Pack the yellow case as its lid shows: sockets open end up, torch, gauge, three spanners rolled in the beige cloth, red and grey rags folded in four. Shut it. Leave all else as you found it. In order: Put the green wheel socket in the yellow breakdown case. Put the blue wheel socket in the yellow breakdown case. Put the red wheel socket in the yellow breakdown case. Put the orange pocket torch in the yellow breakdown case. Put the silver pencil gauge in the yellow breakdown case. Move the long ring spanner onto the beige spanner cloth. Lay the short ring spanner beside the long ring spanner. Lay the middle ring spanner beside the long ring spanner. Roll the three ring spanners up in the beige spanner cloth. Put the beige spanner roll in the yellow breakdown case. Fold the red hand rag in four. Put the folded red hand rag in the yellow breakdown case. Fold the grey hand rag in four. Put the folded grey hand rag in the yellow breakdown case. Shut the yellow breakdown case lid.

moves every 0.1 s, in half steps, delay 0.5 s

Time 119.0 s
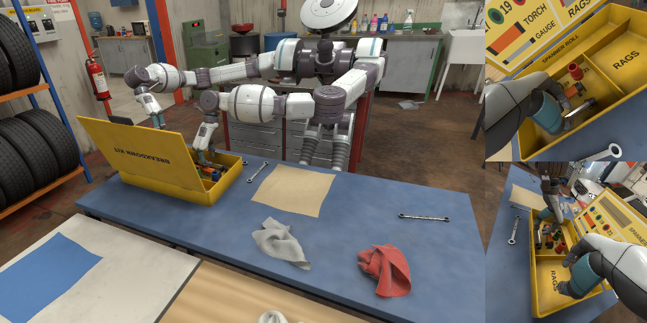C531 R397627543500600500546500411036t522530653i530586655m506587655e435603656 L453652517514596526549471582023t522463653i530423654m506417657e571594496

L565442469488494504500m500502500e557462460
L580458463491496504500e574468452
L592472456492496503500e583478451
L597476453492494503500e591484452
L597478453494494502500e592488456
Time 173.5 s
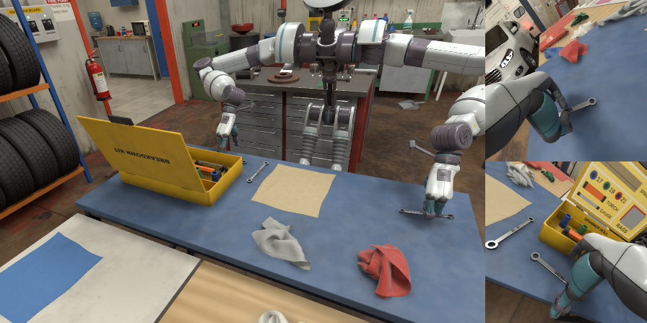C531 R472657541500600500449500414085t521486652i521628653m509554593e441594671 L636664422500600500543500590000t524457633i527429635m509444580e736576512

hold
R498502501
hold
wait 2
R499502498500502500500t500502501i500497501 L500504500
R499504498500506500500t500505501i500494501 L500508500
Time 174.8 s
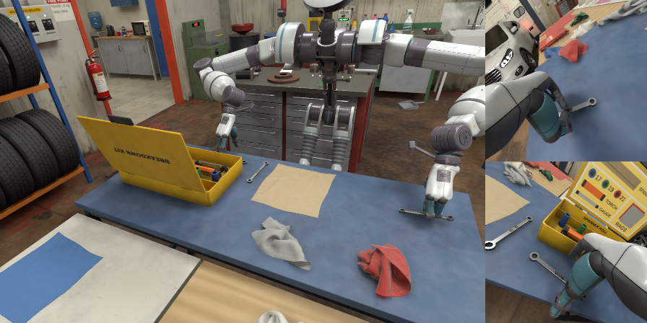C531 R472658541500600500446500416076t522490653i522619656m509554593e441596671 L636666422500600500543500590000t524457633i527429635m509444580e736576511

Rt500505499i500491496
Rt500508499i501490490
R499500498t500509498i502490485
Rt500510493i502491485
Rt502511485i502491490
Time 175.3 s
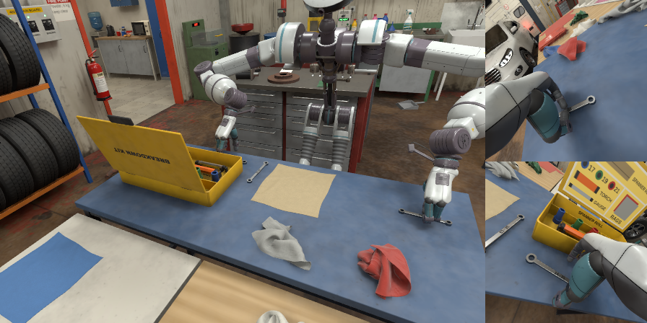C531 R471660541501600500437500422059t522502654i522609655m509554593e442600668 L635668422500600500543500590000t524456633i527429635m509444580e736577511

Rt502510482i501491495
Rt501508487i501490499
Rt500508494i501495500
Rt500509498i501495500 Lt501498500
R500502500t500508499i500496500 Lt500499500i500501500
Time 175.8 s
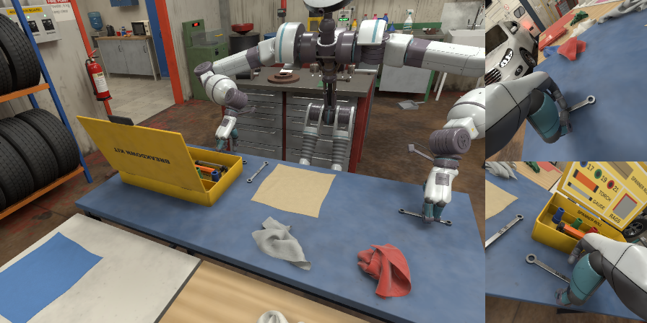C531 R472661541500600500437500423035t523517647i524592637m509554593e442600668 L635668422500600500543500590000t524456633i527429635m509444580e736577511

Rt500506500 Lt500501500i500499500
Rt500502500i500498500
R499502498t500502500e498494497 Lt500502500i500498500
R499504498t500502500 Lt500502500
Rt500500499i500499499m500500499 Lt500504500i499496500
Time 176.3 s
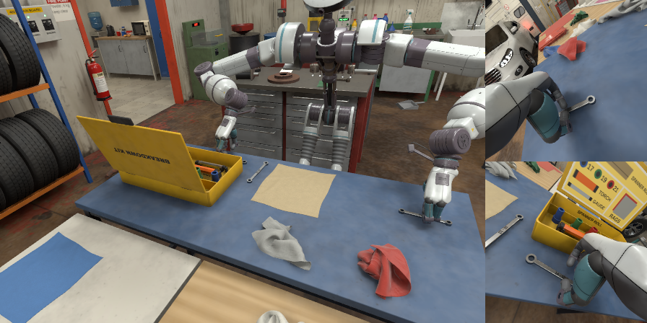C531 R471661541500600500437500423018t524530634i526582635m509554593e442600668 L635668422500600500543500590000t524457633i527429635m509444580e736577511

Rt501502499i501497499m500500497 Lt500507501i499494500m500501505
R501502502t500501500i500501500m500500499 Lt500505501m500501508
R500504500t500501500i500499500 Lt501501500m500501509
R500504500t500501501i499502501m500500502 Lm500500507
R500504500t500501500m500500501
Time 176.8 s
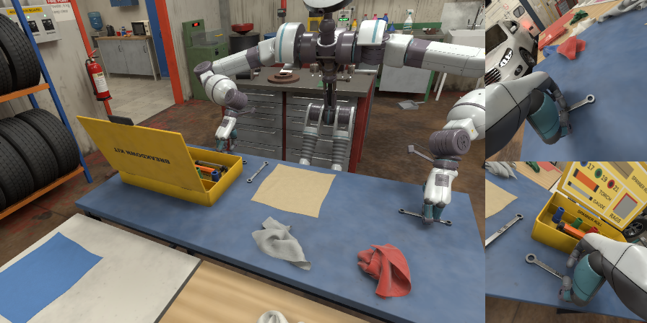C531 R471661541500600500437500423012t524535633i526579635m509554593e442599668 L635669422500600500543500590004t524459633i527426635m509444580e735577511

Ri500501500 Lm500500503
R500502500
R500502500
hold
R500504500
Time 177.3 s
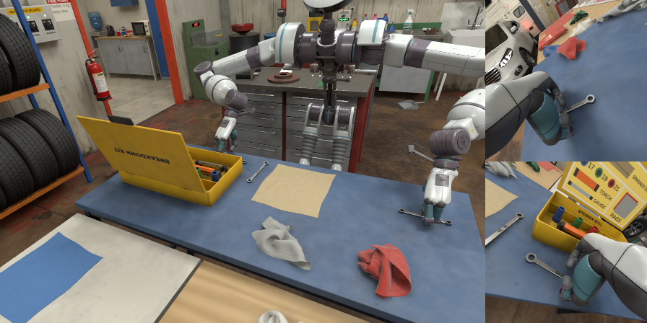C531 R471662541500600500437500423010t524536633i526579635m509554593e442599668 L636669422500600500543500590009t524463633i526421635m509446591e735577511

hold
hold
R502502499
hold
R500504500
hold
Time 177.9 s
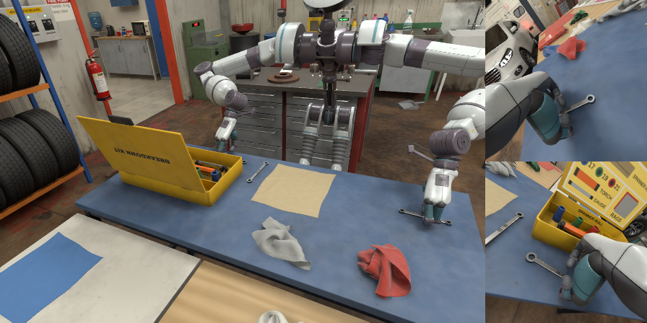C531 R471663541500600500437500423010t524537633i526580635m509554593e442600668 L636669422500600500543500590009t524463633i526421635m509446593e735577511

hold
R500502500
hold
hold
hold
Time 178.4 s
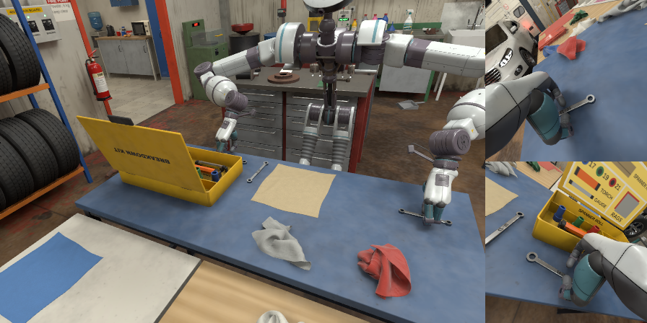C531 R471663541500600500437500423010t524537633i526580635m509554593e442600668 L636669422500600500543500590009t524463633i526421635m509446593e735577511

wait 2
R501504502
R502508503500502500500
R502514503
R502516503500504500500
R501516504
R501516504
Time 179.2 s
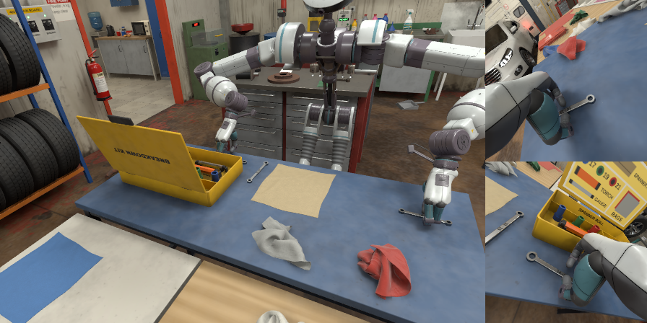C531 R471664541500600500437500423010t524537633i526580635m509554593e442600668 L636669422500600500543500590009t524463633i526421635m509446593e735577511

R500512503
R501510502
R501510502
hold
R500510500i499500502
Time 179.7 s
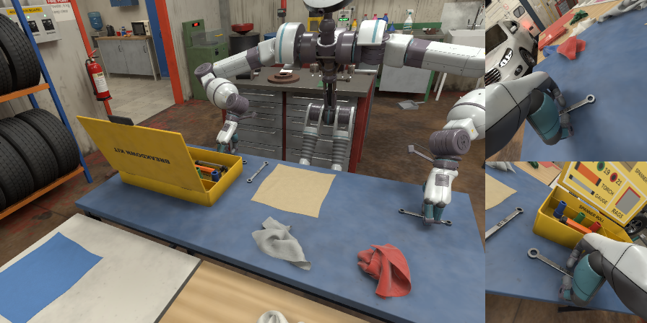C531 R472667542500600500435500424010t524537633i526580635m509554593e442602668 L636669422500600500543500590009t524463633i526421635m509446593e735577511

Rt500501500i500500501
Rt500503499i500498500m500500496
hold
Rm500500496
Rt500502500i500499501m500500496
Ri500499501m500500496
Ri500498501m500500496
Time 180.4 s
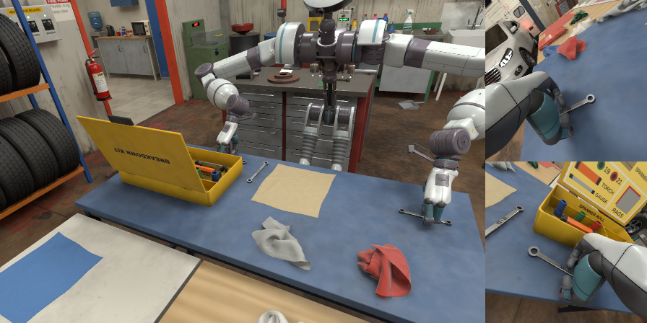C531 R472668542500600499435500424009t524537633i526579634m509554593e443602669 L636669422500600500543500590009t524463633i526421635m509446593e735577511

Rt500502500m500500496
Rm500500496
Rt501502500i500498501m500500496
Rm499499501
Rm499500502
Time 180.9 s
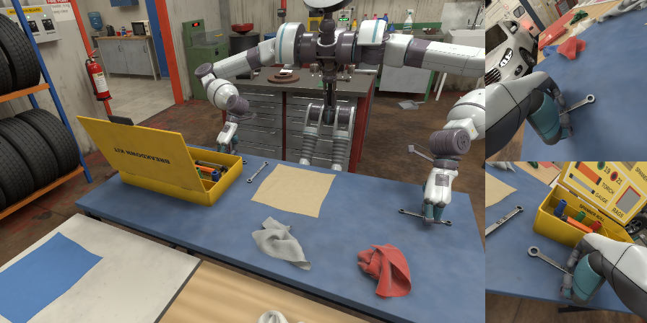C531 R472668542500600499435499424005t524540632i527577633m509554586e443602669 L636669422500600500543500590009t524463633i526421635m509446593e735577511

Ri500500501
Rm500500502
Rm500500502
Rt500499500m500500502
Rm500500502
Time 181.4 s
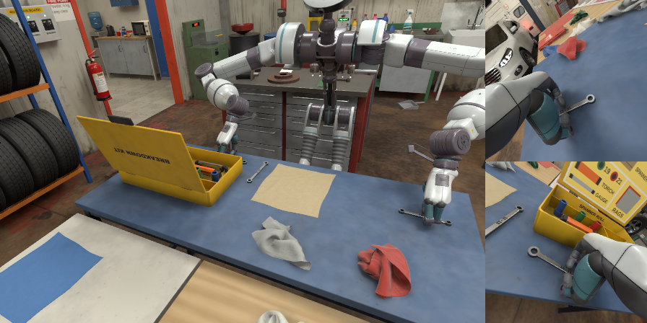C531 R472668542500600499435499424002t524542632i527575633m509554581e443602669 L636669422500600500543500590009t524463633i526421635m509446593e735577511

Rt500501500m500500502
Rt500501500m500500502
Rm500500502
hold
Ri500499500m500499501
Rm500499501
Rt499500501i499501502m501501505
Rt500503501i500498502
R501506502i499503502
R501506502t500499501i500502502
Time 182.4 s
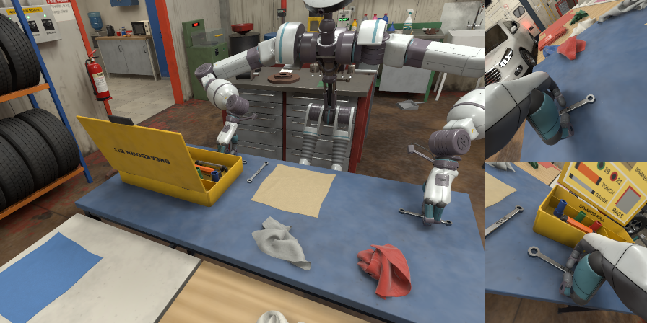C531 R472668542500600499435499424001t525543632i527575633m508553588e443602669 L636669422500600500543500590009t524463633i526421635m509446593e735577511

Rt500500499i500500501
Rt500501499i500497500m500500496
R500506500t500504498i500496499
Rm500500496
R501504502m500500496
Rm500500496
Rm500500496
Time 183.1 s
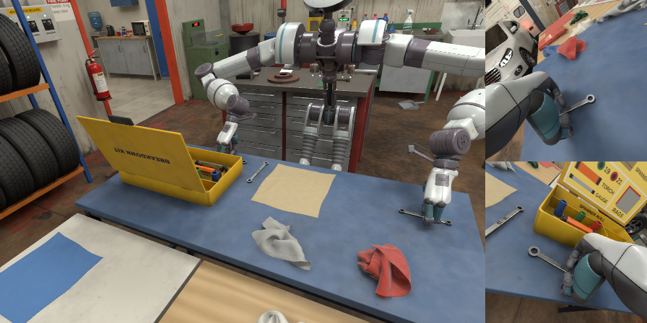C531 R472668542500600499435500424001t524544632i527575634m509555593e443602669 L636669422500600500543500590009t524463633i526421635m509446593e735577511

Rm500500496
Rm500500496
Rm500500496
Rm500500497
Rm499499501
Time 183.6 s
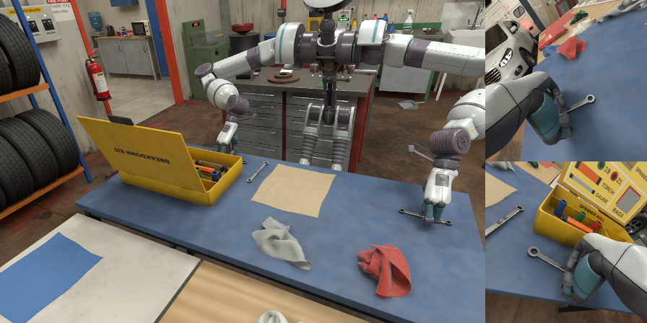C531 R472668542500600499435500424000t524545632i527574633m509555585e443602669 L636669422500600500543500590009t524463633i526421635m509446593e736577511

Rm499500503
hold
Rm500500503
Rm500500503
Rm500500503
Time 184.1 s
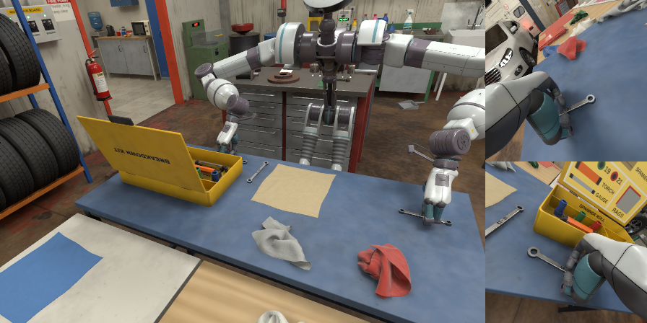C531 R472668542500600499435500424000t524545632i527574633m509555580e443602669 L636669422500600500543500590009t524463633i526421635m509446593e735577511

Rm500500503
Rm500500503
Rm500500503
hold
Rt501503499m500499502
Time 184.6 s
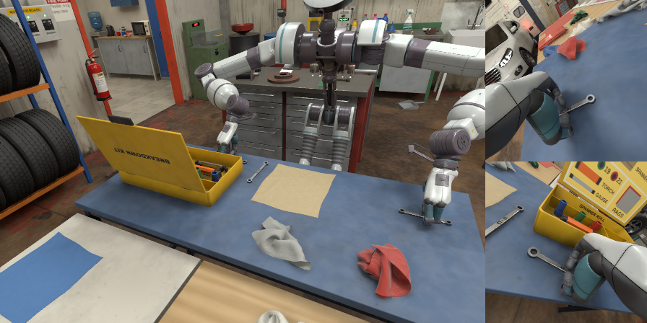C531 R472668542500600499435500424000t524545632i527574633m508554586e443602669 L636669422500600500543500590009t524463633i526421635m509446593e735577511

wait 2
Rm500500502
Rm500501503
Rm500501503
Rm500501503
Rm500500503
hold
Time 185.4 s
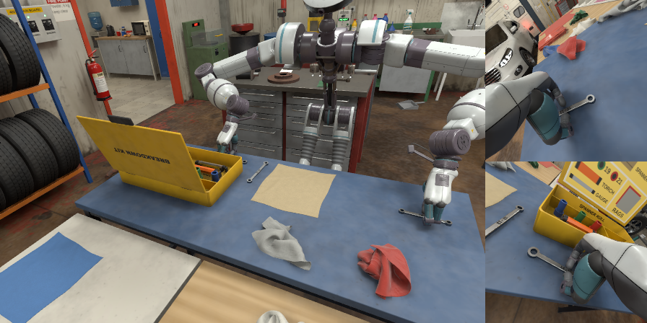C531 R472668542500600499435500424000t524545632i527574633m508553590e443602669 L636669422500600500543500590009t524463633i526421635m509446593e735577511

Rm500500502
Rt500503499m500500502
hold
Rm500499502
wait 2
Rm500499501
Rm500501503
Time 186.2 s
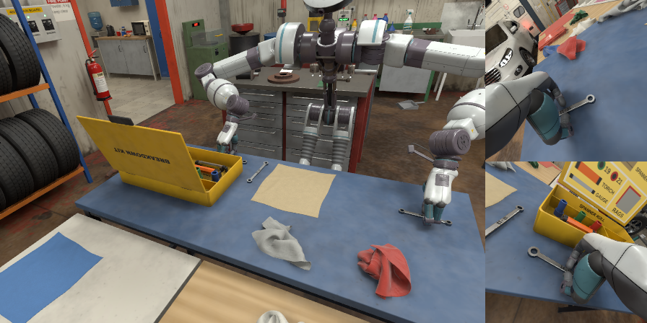C531 R472668542500600499435500424000t524545632i527574634m508554596e443602669 L636669422500600500543500590009t524463633i526421635m509446593e735577511

Rm500501503
Rm500501503
Rm500501503
Rm500501503
Rm500502503
Rm499502503
Rm499502503
Rm500502503
Rm500502503
Rm500501503
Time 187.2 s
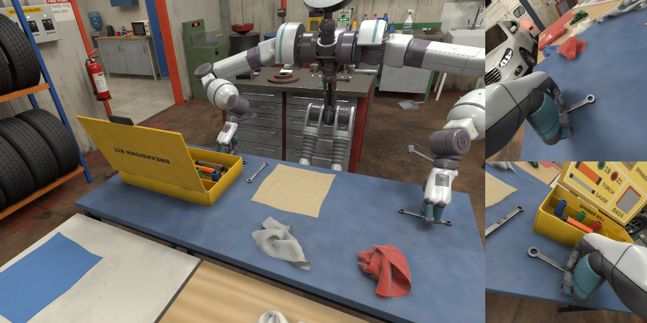C531 R472668542500600499435500424000t524545632i527574634m508554602e443602669 L636669422500600500543500590009t524463633i526421635m509446593e735577511

hold
R500500500m500500502
R500496500m500500502
R500490500m500500502
R500484500m500500502
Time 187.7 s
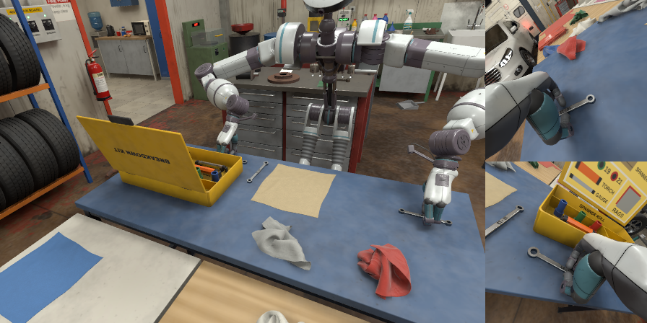C531 R472668542500600499435500424000t524545632i527574634m508557608e443602669 L636669422500600500543500590009t524463633i526421635m509446593e735577511

R500480500i501497499m500500502
R500482500m500500502
R500482500m500500502
R500484500i500497499m500500502
R500484500
R500488500
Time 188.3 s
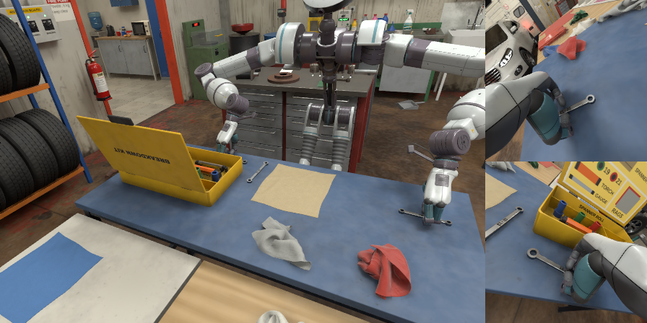C531 R472667542500600500435500424000t524546632i527574634m508556611e442602668 L635669422500600500543500590009t524463633i526421635m509446593e735577511

R500492500
hold
hold
hold
L503502498t500497501i501504500
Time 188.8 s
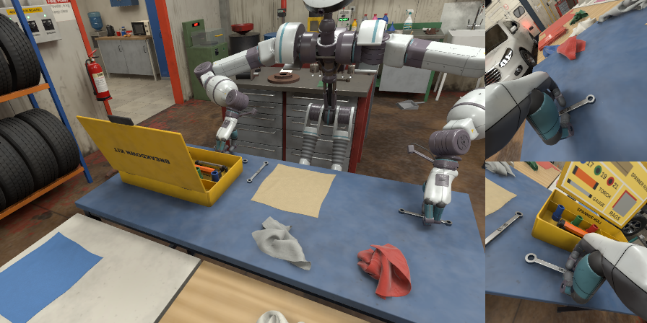C531 R472662542500600500435500424000t524546632i527574634m508556614e442600668 L636669422500600500543500590009t524463633i526421635m509446593e735577511

L508504497t500496500i501505500
Lt500496500
Lt500497500i500505500
Lt500497500i500504500
Li500504500
Lt500501499i500500499
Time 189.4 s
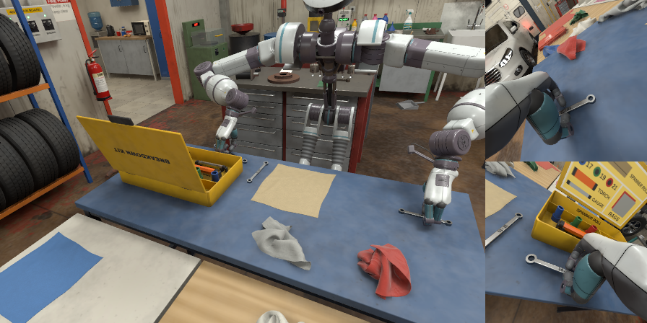C531 R472661542500600500435500424000t524546632i527574634m508556614e442600668 L636669422500600500543500590005t524460633i527424635m509446593e736577511

R500496500 Lt500499499i500502499m500500497
R502492499 Lt500497498m500501496
R503486498 Li500503499
R506482498 L500502500t500496499m500500496
R508478497 Li501503499m500500496
R508478497 Lm500500496
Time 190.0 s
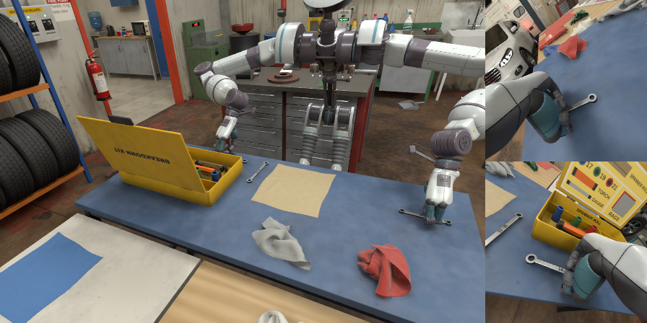C531 R472661542500600500435500424000t524546632i527574634m508556614e442600668 L636669422500600500543500590001t524458633i527428635m509446593e736577511

R506478495 Lm500500496
R505478496 Li500504499m500500496
R506476495
R506476495 Lm500500497
R508478497
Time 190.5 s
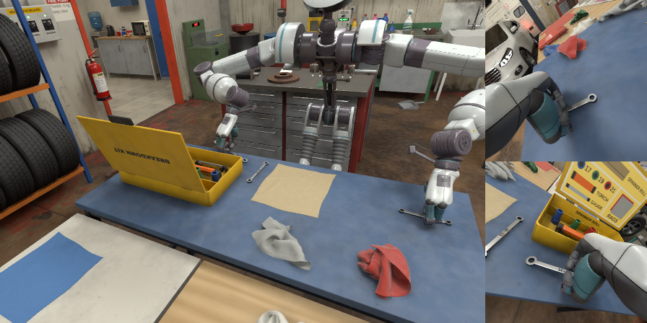C531 R473658542500600500435500424000t524546632i527574634m508556614e442600668 L636669422500600500543500590000t524458633i527429635m509446587e736577511

R508478497 Lm500499498
R508478497
R506480495e497496490 Lt501496499m500498498
R505484496e499496488
R503490498e499500496
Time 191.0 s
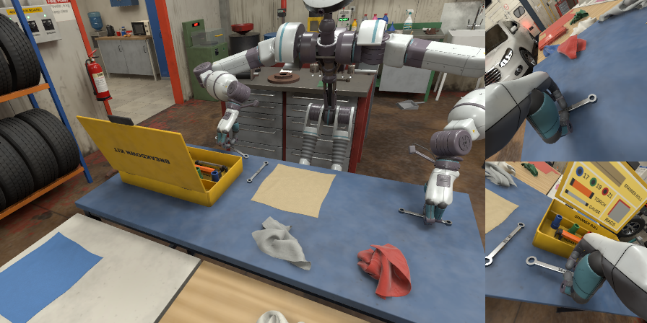C531 R475651541500600500435500424000t524546632i527574634m508556614e441600665 L636669422500600500543500590000t524458633i527429635m509446581e736577511

Re500500497
R500498500
hold
hold
R508500491
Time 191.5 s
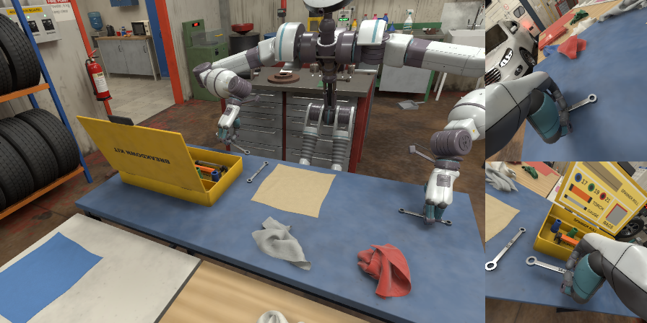C531 R476647540500600500435500424000t524546632i527574634m508556614e441599663 L636669422500600500543500590001t524458633i527429635m509444578e736577511

R517498480
R531496462500496500500
R543494448
R555494439501494502500
R558494437501494502500e514556402
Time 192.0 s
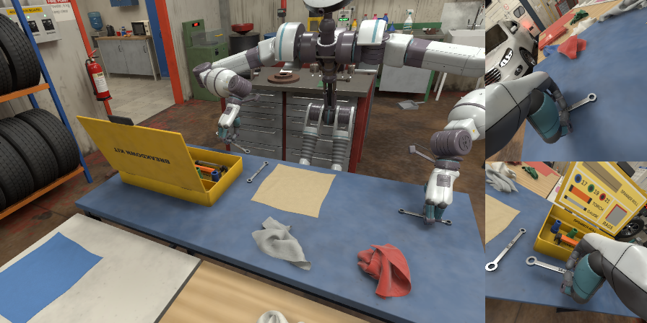C531 R477646540500600500435500424000t524546632i527574634m508556614e441600663 L636669422500600500543500590001t524458633i527429635m509444578e736577511

R557494435500494500500e517546405
R557494435500494500500e521542407
R556496434498492501500e524540408
R554500432498492501500e526534411
R552504432500494500500
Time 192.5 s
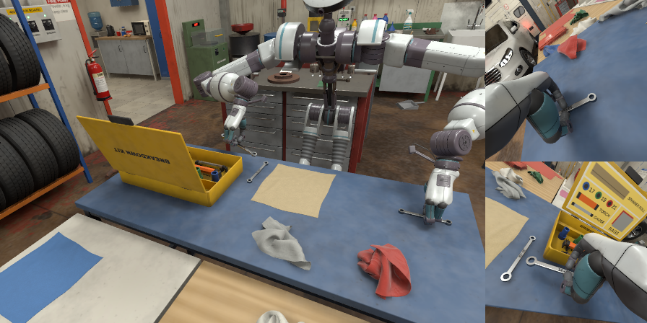C531 R485645530500600500437500422000t524546632i527574634m508556614e442611649 L636669422500600500543500590001t524458633i527429635m509444578e736577511

R548506430500494500500
R545512429500494500500
R545512429497494500500
R544510428497494500500e532514429
R545510429500494500500e532510429
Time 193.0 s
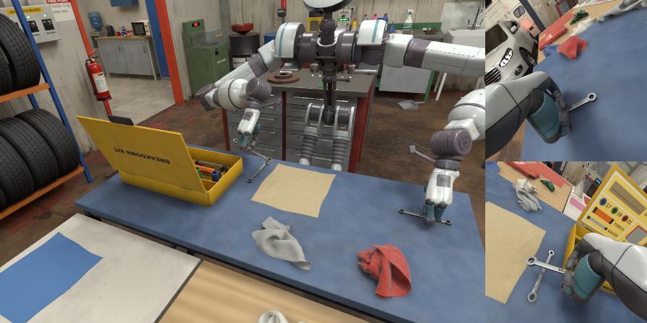C531 R501645512500600500442500418000t524546632i527574634m508556614e450623620 L636669422500600500543500590001t524458633i527429635m509444578e736577511

R544510428500494500500e535508429
R546512428497494500500e538510434
R545512427497494500500
R545512429498494501500
R543514433498494501500
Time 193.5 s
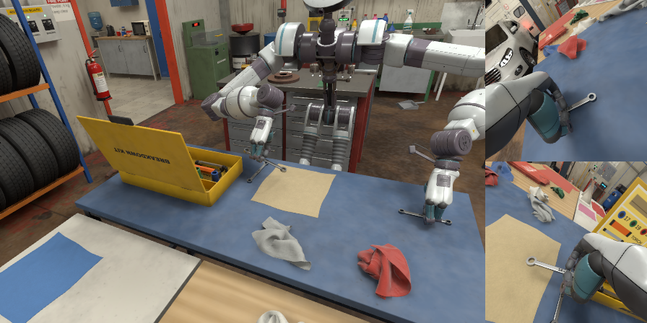C531 R512647493500600500447500415000t524546632i527574634m508556614e458628600 L636669422500600500543500590001t524458633i527429635m509444578e736577511

R539516439497494500500
R533522451499496498500
R527528463e524506475
R520534473
R513532480
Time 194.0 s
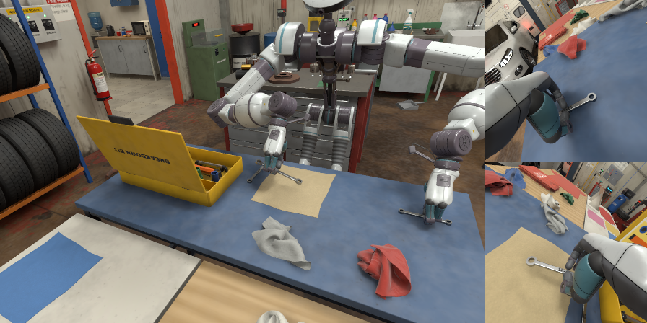C531 R522650477500600501451500413000t524546632i527574634m508556614e467630586 L636669422500600500543500590001t525458633i527429635m509444578e736577511

R508530491
R505526496
R502526499
R499524498
R500524500
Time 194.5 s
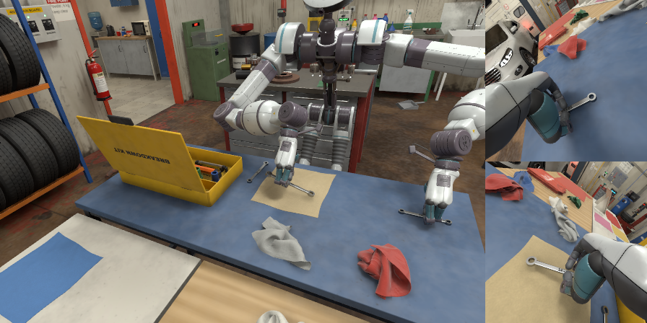C531 R530656465500600500453500412000t524546632i527574634m508556614e475632577 L636669422500600500543500590001t525458633i527429635m509444578e736577511

R500522500
R500516500
R500510500
hold
hold
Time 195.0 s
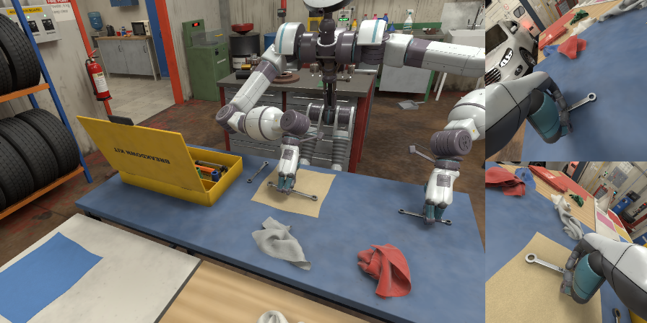C531 R531664463500600500453500412000t524546632i527574634m508556614e477635578 L636669422500600500543500590001t525458633i527429635m509444578e736577511

hold
R499502498500502500500
R500502500500504500500
R500504500500506500500
R500506500500508500500e504498495
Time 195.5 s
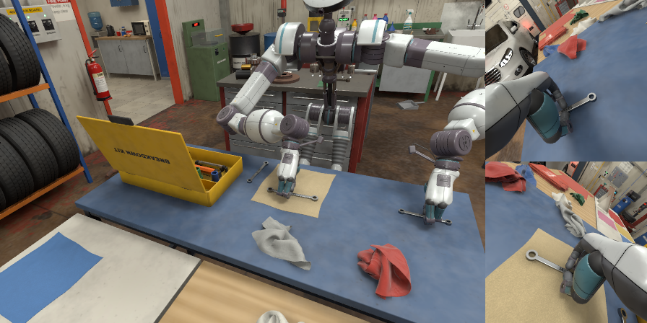C531 R532667463500600500453500412000t524546632i527574634m508556614e477636579 L636669422500600500543500590001t525458633i527429635m509444578e736577511

R502506499500508500500
R502506499500506500500m500500502
R500506500
hold
Rm500500502
hold
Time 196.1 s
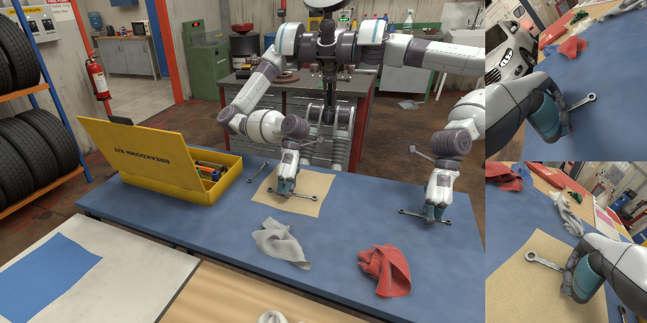C531 R531667463500600500450500414000t524546632i527574634m508556614e478637579 L636669422500600500543500590001t525458633i527429635m509444578e736577511

Rt501502499
Rt500501500i500499500m500500499
Rt500499500i500501500
hold
Rt500498500i500501500
Rt500498500i500502500
Rt500494501i499504500m500498496
Rt500491501i499507500m501498485
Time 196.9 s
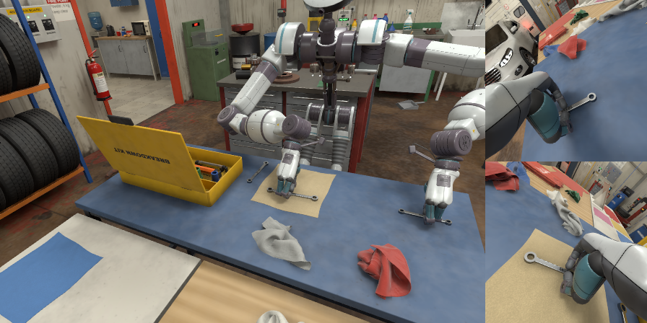C531 R531667463500600499448500415000t524546632i527574634m508556616e478637578 L636669422500600500543500590001t525458633i527429635m509444578e736577511

Ri499505501m500499482
Rm500499490
Rm500501494
Rm500500495
hold
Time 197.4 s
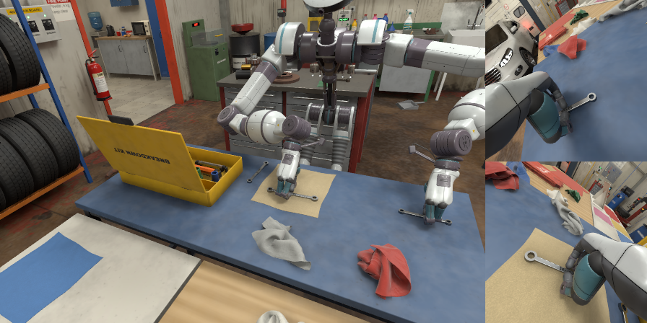C531 R531668463500600500447500415005t524541632i526577634m508555613e478637578 L636669422500600500543500590001t525458633i527429635m509444578e736577511

hold
R500494500m500500498
R500486500
R500474500500498500500
R497468502500496500500
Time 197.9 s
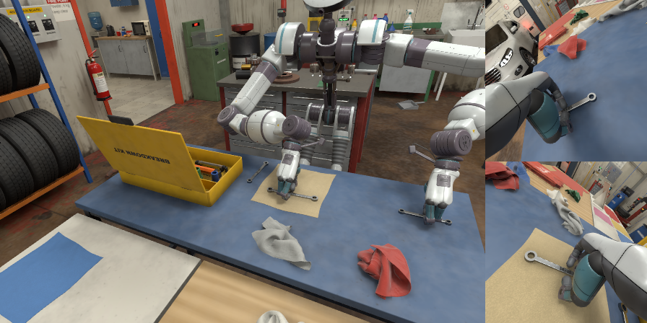C531 R531668463500600500448500415013t524535633i526581635m508555597e478637578 L636669422500600500543500590001t525458633i527429635m509444578e736577511

R490468510500488500500
R483476520500478500500
R474484532500468500500
R470490537502462499500
R469492538502460499500e441472559
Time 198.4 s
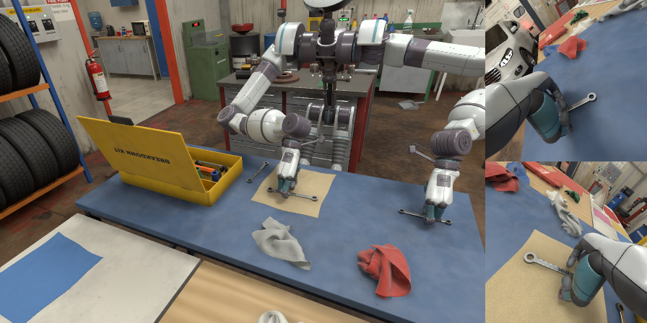C531 R531664464500600499448500414013t524535633i526581635m508555593e477635578 L636669422500600500543500590001t525458633i527429635m509444578e736577511

R469492538502460499500
R467492539499458498500
R467492539500458497500
R467492539500458497500
R467492537500460497500
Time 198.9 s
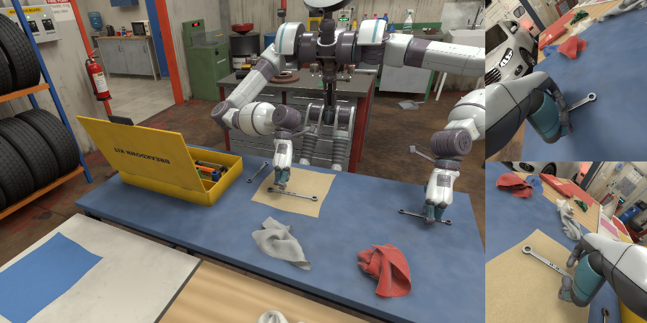C531 R527659470500600500467500406013t524535633i526581635m508555593e469632585 L636669422500600500543500590001t525458633i527429635m509444578e736577511

R467494537500460497500
R469494538502458499500
R471496539500458500500
R473498537499460498500
R475500536500460497500
